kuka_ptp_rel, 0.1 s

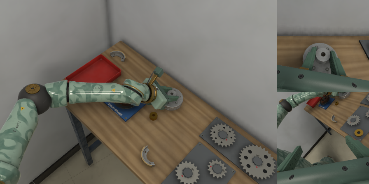R joints 83 38 -31 136 -113 100 5, 391 -57 1081, 16 77 -62, 87 -41 -29, 110. L joints 89 52 -83 85 58 -41 -127, 743 317 864, 81 -13 -58, -15 -99 1, 33. Torso joints 201. Camera 279 -40 1673, 37 44 -82, 79 -61 3

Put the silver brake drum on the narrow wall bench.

L: GRIP(50.5)
